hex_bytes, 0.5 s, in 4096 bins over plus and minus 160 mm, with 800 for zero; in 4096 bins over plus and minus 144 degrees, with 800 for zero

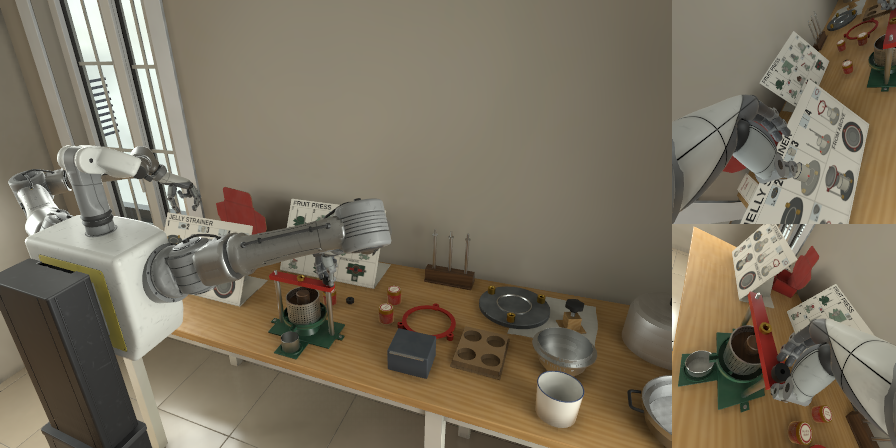R -76 772 1246, 0 100 0, -43 1 90, 37, tips 14 24 134, 25 77 136, 7 77 135, -11 43 70. L -600 652 1600, 0 100 0, -91 0 -42, 42, tips 14 -22 134, 25 -80 135, 7 -80 135, -11 -43 71. Base. Camera 995, -3 43 90, 100 6 0

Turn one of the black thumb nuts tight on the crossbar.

7FB8067E98017FD4C5A3D8008008008008008008008008007FD80880C8027FA800800800800986800800800800800800800800800800800800800800800
